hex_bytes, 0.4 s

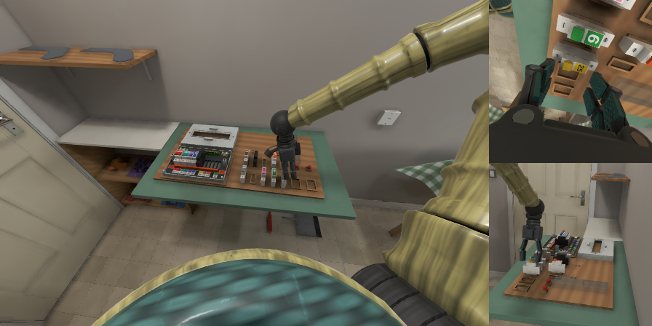R 193 522 464, 28 96 -4, 14 0 99, 60. Base. Head -12 46. Camera 628, 0 72 69, 100 0 0

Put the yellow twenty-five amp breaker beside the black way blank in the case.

81C7FB868800800800774800800800800800
